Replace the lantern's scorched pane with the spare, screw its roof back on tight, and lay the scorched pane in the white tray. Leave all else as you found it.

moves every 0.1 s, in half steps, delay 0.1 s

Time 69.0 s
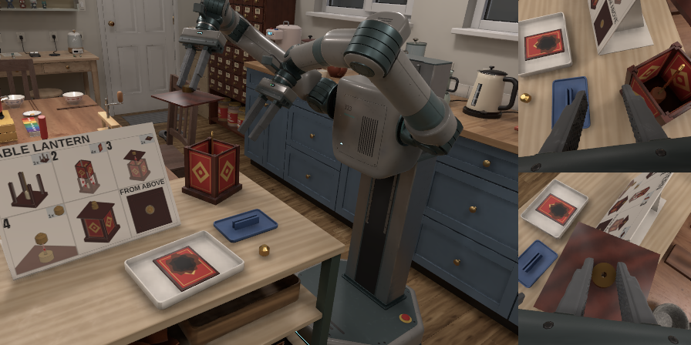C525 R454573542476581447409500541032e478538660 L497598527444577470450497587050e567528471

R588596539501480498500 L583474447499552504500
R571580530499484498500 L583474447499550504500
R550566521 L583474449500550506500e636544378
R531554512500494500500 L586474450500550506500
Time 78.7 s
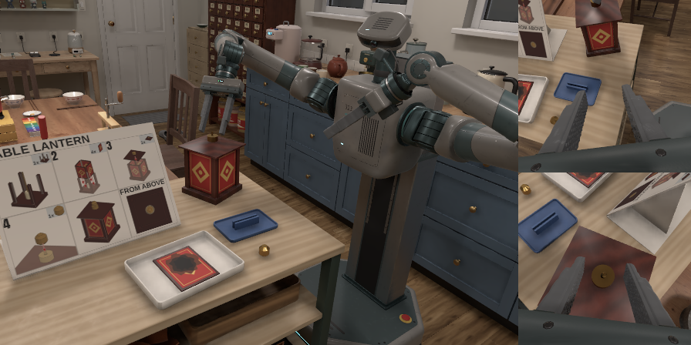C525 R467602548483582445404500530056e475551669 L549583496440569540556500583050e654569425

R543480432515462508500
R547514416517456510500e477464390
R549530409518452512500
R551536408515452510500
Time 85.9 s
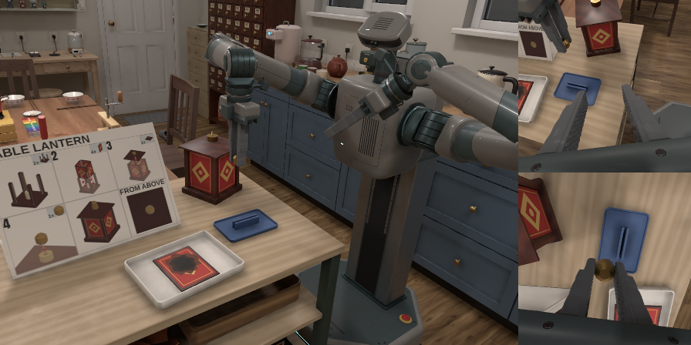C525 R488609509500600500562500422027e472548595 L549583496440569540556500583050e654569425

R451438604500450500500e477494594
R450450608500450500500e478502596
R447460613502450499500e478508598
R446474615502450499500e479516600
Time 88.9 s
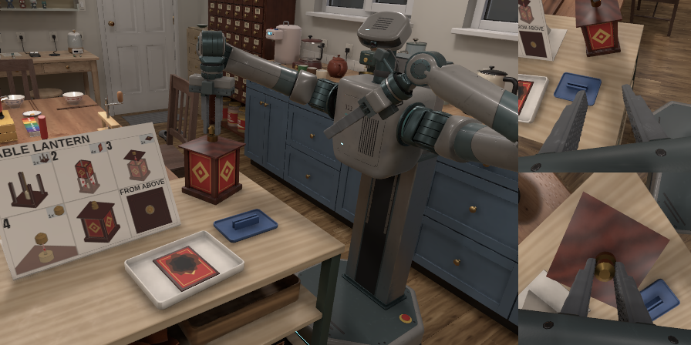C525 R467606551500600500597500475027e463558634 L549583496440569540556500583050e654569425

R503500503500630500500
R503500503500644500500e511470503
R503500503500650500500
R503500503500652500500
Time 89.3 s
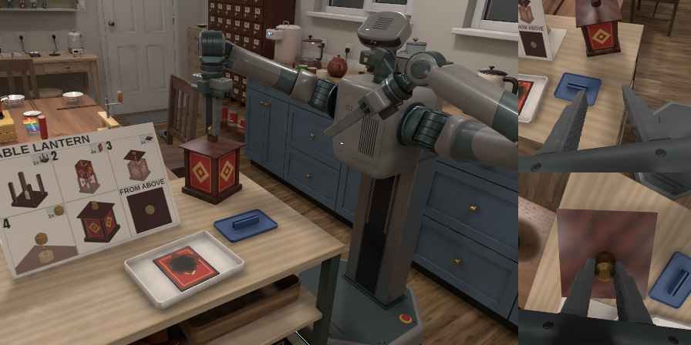C525 R467607551500600500555500416027e465554634 L549583496440569540556500583050e654569425

R503500503500652500500e511470503
R503500503500652500500
R502500501500652500500e513466502
R502500501500652500500
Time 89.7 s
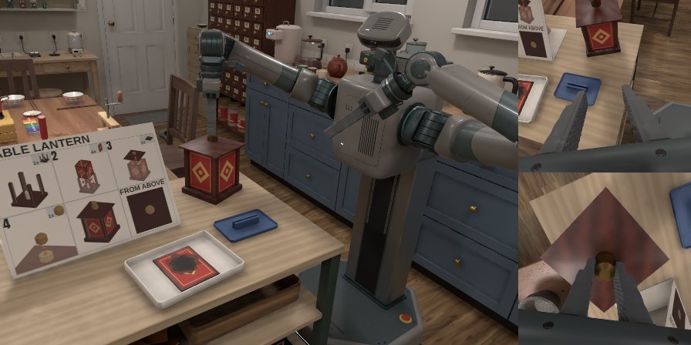C525 R467607551500600500477500403027e467549635 L549583496440569540556500583050e654569425

R502500501500652500500e517464501
R502500501500652500500
R502500501500652500500
R502500501500652500500e518464499
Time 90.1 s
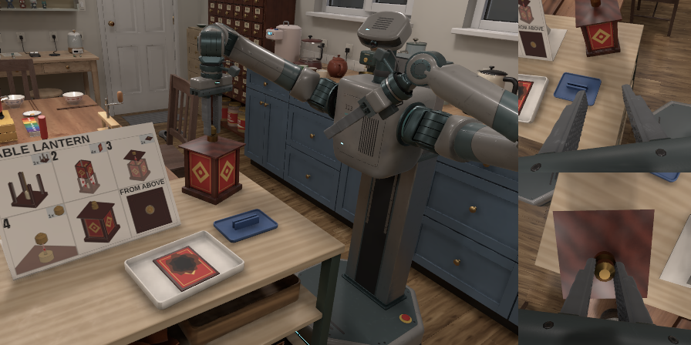C525 R467607551500600500419500442027e469543636 L549583496440569540556500583050e654569425

R502500501500652500500
R502500501500652500500
R502500501500650500500e521462494
R502500501500650500500
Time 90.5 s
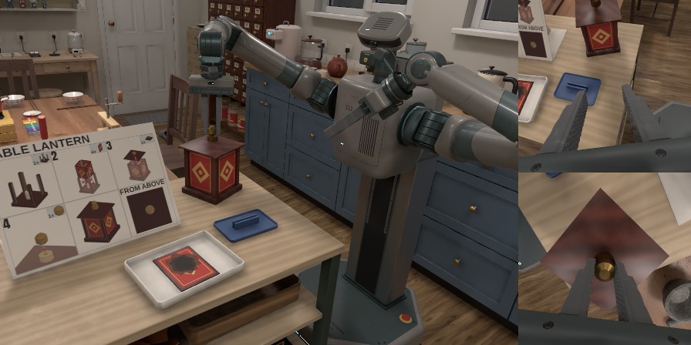C525 R467607551500600500402500519027e472538636 L549583496440569540556500583050e654569425

R502500501500650500500
R502500501500652500500e526458490
R502500501500652500500
R502500501500652500500
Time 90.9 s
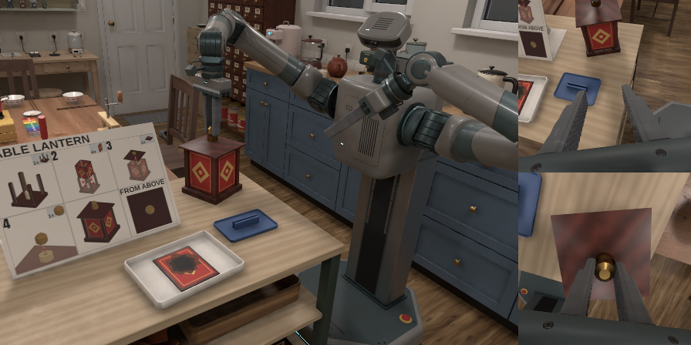C525 R467607551500600500446500584027e476531635 L549583496440569540556500583050e654569425

R502500501500652500500
R501500502500650500500e534452482
R501500502500650500500
R501500502500650500500
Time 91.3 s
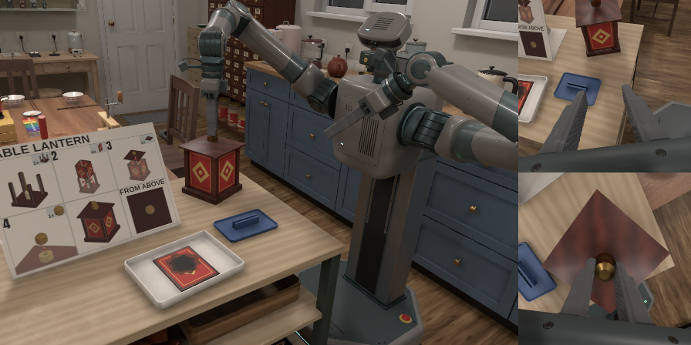C525 R467607551500600500534500594027e482524634 L549583496440569540556500583050e654569425

R501500502500652500500
R501500502502644499500
R501500502500606500500e534462474
R501500502500562500500
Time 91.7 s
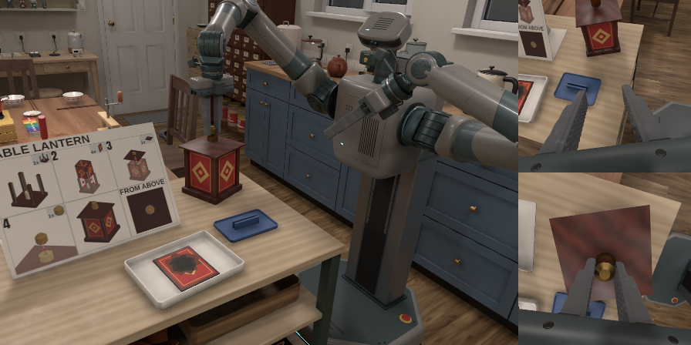C525 R467607551500600500587500550027e488516631 L549583496440569540556500583050e654569425

hold
hold
hold
hold
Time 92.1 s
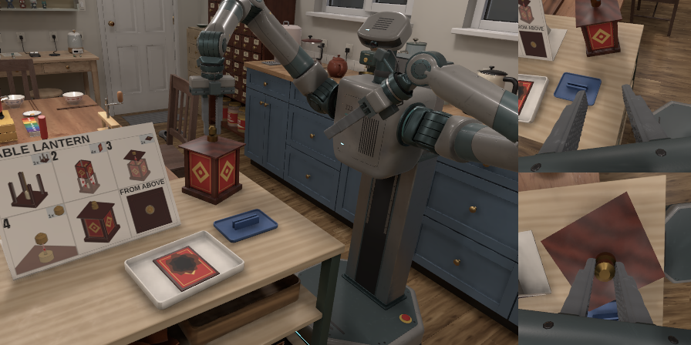C525 R467607551500600500594500533027e490515630 L549583496440569540556500583050e654569425

R501498502
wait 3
R502500501500454500510e453550518
R503500503500410500500e420596531
R501500504500372500500
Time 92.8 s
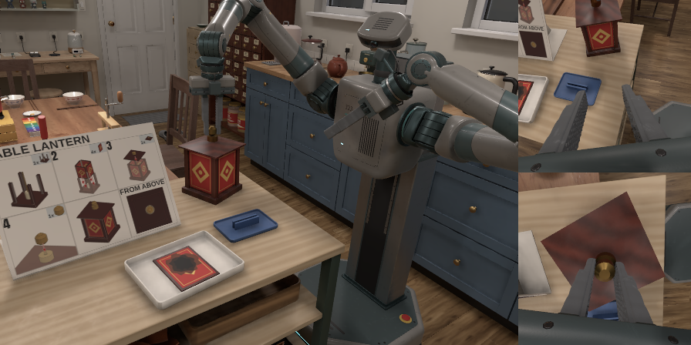C525 R468607550500600500591500542036e485520632 L550583495440569540556500583050e654569425

R497500505500358500500
R497498505500354500500
R501496502500352500500
R502498501500352500500
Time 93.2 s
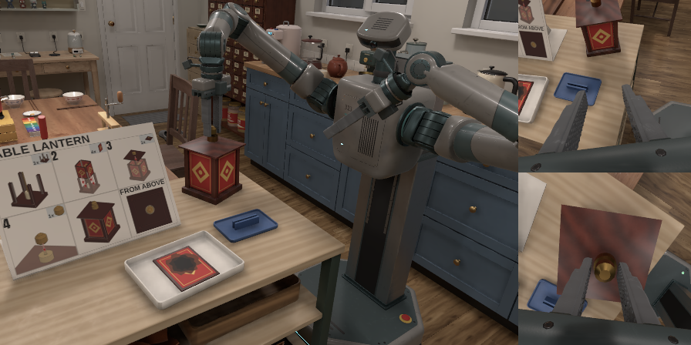C525 R467607551500600500537500593037e476532635 L549583496440569540556500583050e654569425

R501498502500352500500
R501500502500352500500e475542501
R501498502500352500500
R501498504500352500500
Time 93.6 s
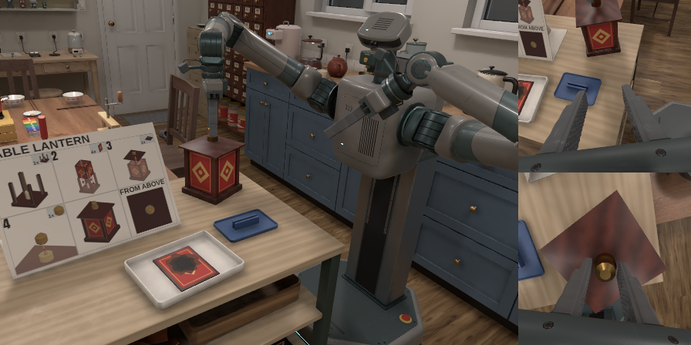C525 R467607551500600500459500591037e472539636 L549583496440569540556500583050e654569425

R502498501500352500500e479538498
R501500502500352500500e487524498
R501500502500354500500
R501498502500354500500
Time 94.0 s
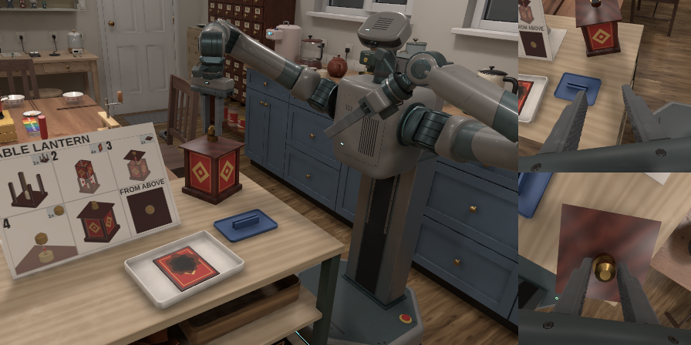C525 R467607551500600500406500535037e469543636 L549583496440569540556500583050e654569425

R501498502499354498500e484532496
R501498502500352500500
R501500502500352500500
R501498504500352500500e486532494
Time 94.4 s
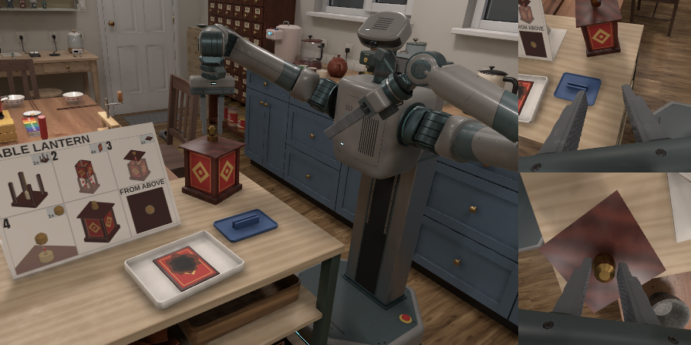C525 R467607551500600500414500449037e467548635 L549583496440569540556500583050e654569425

R501500504500352500500
R503498503502352499500
R502498501500352500500e489530491
R501498502500350500500
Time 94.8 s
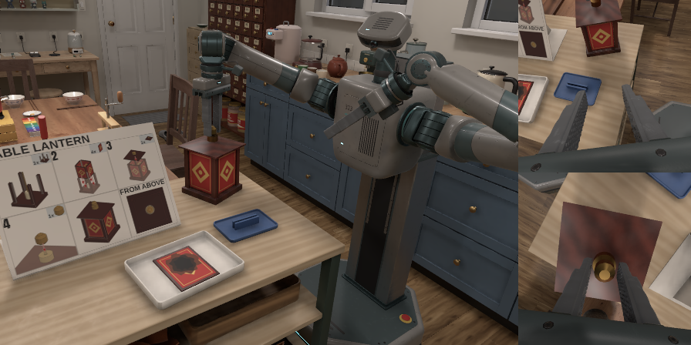C525 R467607551500600500467500406037e465553635 L549583496440569540556500583050e654569425

R501498502500350500500
R501500504500350500500e489528491
R501500502500352500500
R501500502500352500500
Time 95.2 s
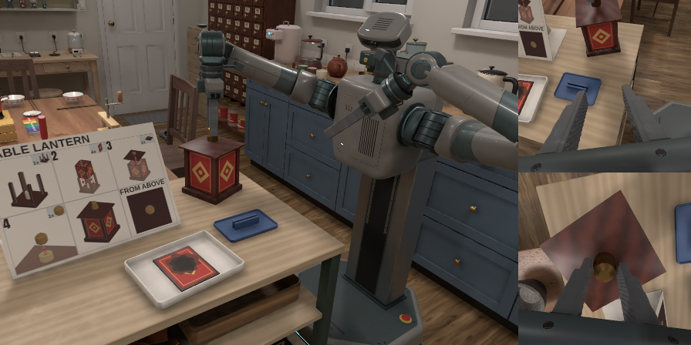C525 R467607551500600500554500416037e463558634 L549583496440569540556500583050e654569425

R502498501500356500500e492524488
R502498501500392500500
R501498502501440502485
R501498502501514502500
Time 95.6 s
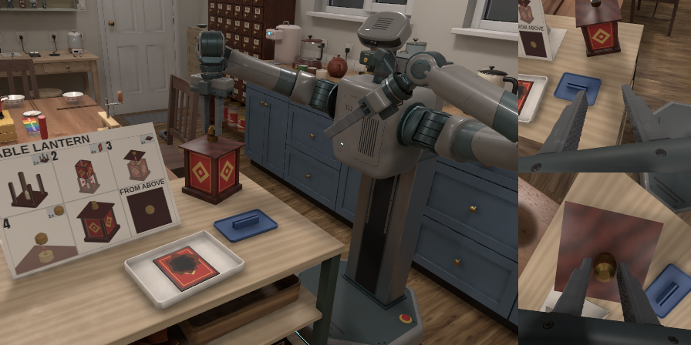C525 R467607551500600500592500462037e462561633 L549583496440569540556500583050e654569425

R501498502500578500500
R502498501500622500500e507478502
R502498501500644500500
R502498501500652500490
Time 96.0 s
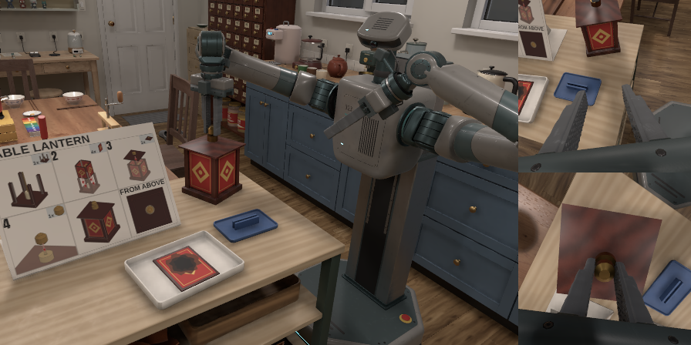C525 R467607551500600500572500431027e463558634 L549583496440569540556500583050e654569425

R502498501500654500500e509472504
R502498501500654500500
R502498501500654500500e513464502
R502498501500654500500
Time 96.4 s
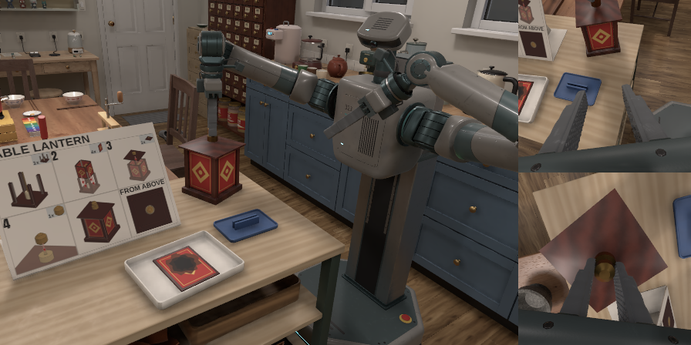C525 R467607551500600500498500400027e465554635 L549583496440569540556500583050e654569425

R502498501500654500500
R502498501500654500500
R502498501500654500500e513468501
R502498501500654500500
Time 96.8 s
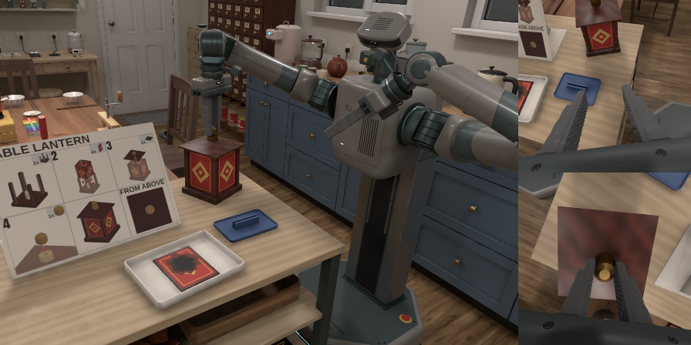C525 R467607551500600500425500434027e467549635 L549583496440569540556500583050e654569425

R502498501500654500500
R502498501500656500500e516464499
R502498501500656500500
R502498501500654500500
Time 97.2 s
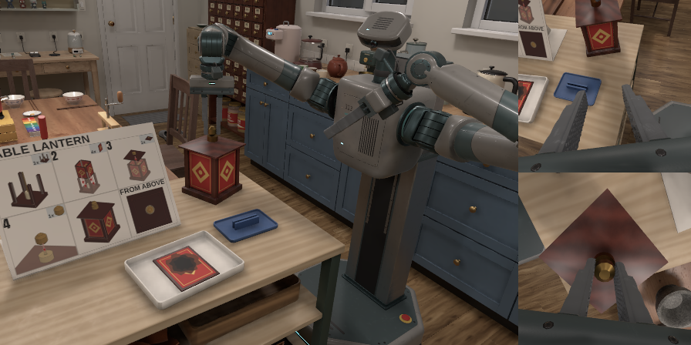C525 R467607551500600500401500511027e469543636 L549583496440569540556500583050e654569425

R502498501500654500500e520462496
R502498501500654500500
R502498501500654500500
R502498501500654500500e525458493
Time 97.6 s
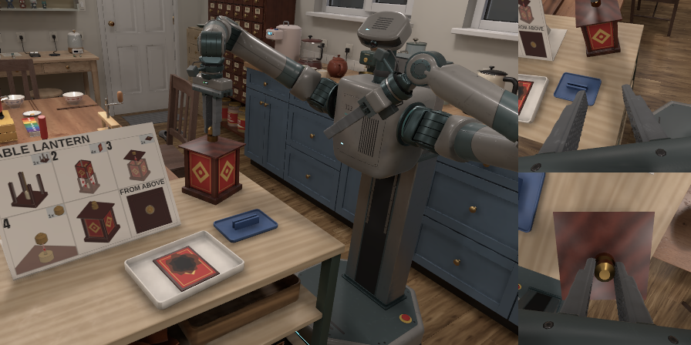C525 R467607551500600500441500581027e472537636 L549583496440569540556500583050e654569425

R502498501500654500500
R502498501500654500500
R502498501500656500500e530454489
R502498501500656500500
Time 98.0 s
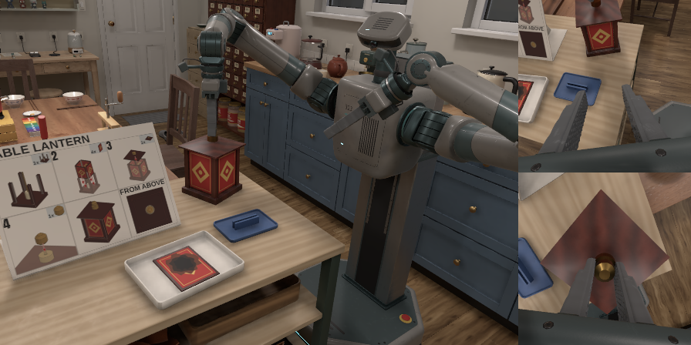C525 R467607551500600500519500598027e477531635 L549583496440569540556500583050e654569425

R502498501500654500500
R502498501500654500500
R501498502500648500500e538452481
R501498502500612500500
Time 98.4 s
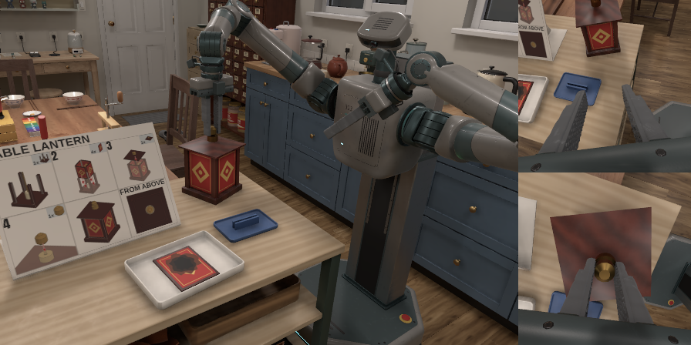C525 R467607551500600500586500551027e482523633 L549583496440569540556500583050e654569425

R501498502500568500500
hold
hold
hold
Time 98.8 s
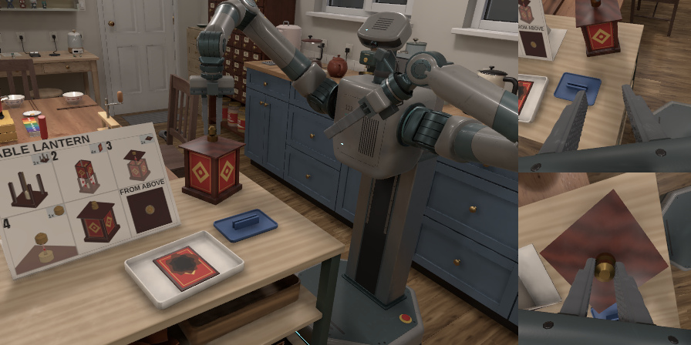C525 R467607551500600500599500515027e485520632 L549583496440569540556500583050e654569425

hold
R502498501500454500510
R502498501500408500500
R501498502500368500500
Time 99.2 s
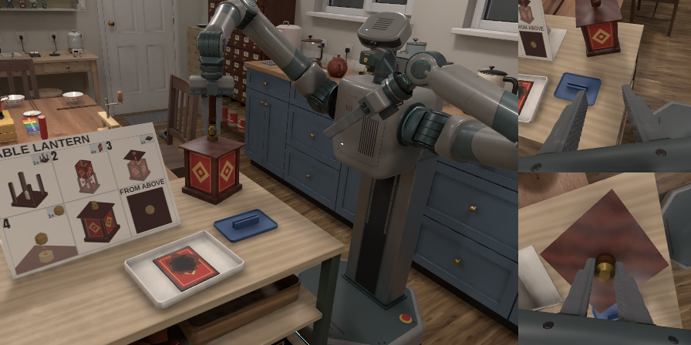C525 R467607551500600500597500524037e483522633 L549583496440569540556500583050e654569425

R501500502500354500500
R499500502500348500500e463550511
R501500504500346500500
R501498504500346500500
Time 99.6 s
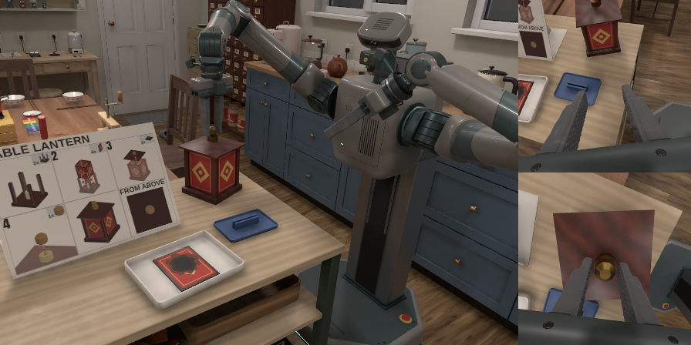C525 R467607551500600500543500590037e478529635 L549583496440569540556500583050e654569425

R501498504500346500500e470546504
R501498502498346501500
R501500502500346500500
R501500502500346500500e475542499
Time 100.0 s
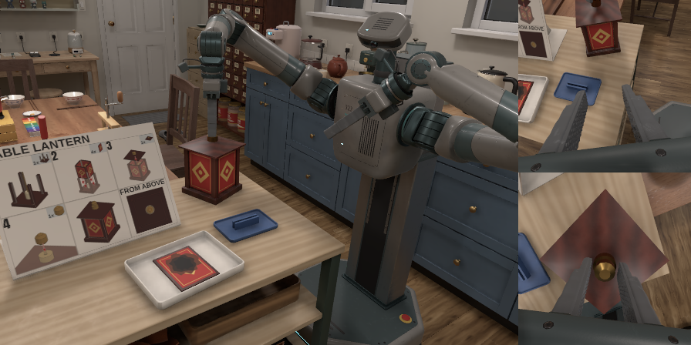C525 R467607551500600500473500596037e473537636 L549583496440569540556500583050e654569425

R501500502500346500500
R501498502499346498500
R501498504500346500500e480538497
R502498501500346500500
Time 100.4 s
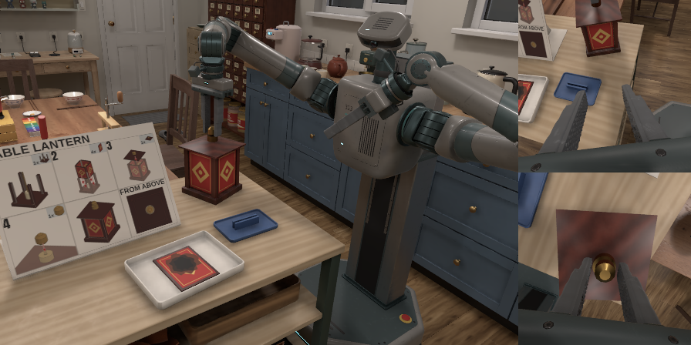C525 R467607551500600500410500545037e469543636 L549583496440569540556500583050e654569425

R502498501500346500500
R502500501500346500500e483534492
R501500502500346500500
R501500502500346500500
